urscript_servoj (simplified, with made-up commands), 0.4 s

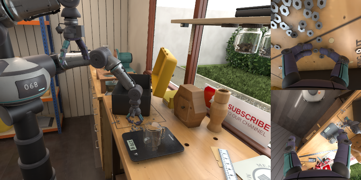R joints 143 -11 56 41 155 106 135, 325 23 357, 0 0 -100, 0 100 0, 83, tips 0 -50 96, 8 49 97, -8 49 97. L joints 109 12 -7 68 4 -40 -4, 405 286 -1, 0 0 -100, -97 -23 0, 13, tips 0 12 84, 8 -12 85, -8 -12 85. Torso joints 390. Camera 722 -346 462, -42 83 -37, 89 46 3
right: servoj([2.4909, -0.1997, 0.9689, 0.7213, 2.7023, 1.8475, 2.3581])
right: rq_move(0)
right: set_thumb([0.000, -0.050, 0.096])
right: set_index([0.008, 0.049, 0.097])
right: set_middle([-0.008, 0.049, 0.097])
left: servoj([1.8979, 0.2155, -0.1253, 1.1872, 0.0727, -0.7063, -0.0682])
left: rq_move(216)
left: set_thumb([0.000, 0.012, 0.084])
left: set_index([0.008, -0.012, 0.085])
left: set_middle([-0.008, -0.012, 0.085])
set_torso([0.390])

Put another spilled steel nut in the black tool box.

left: servoj([1.8944, 0.2157, -0.1246, 1.1852, 0.0730, -0.7048, -0.0680])
left: rq_move(245)
left: set_thumb([0.000, 0.007, 0.084])
left: set_index([0.008, -0.007, 0.085])
left: set_middle([-0.008, -0.007, 0.085])
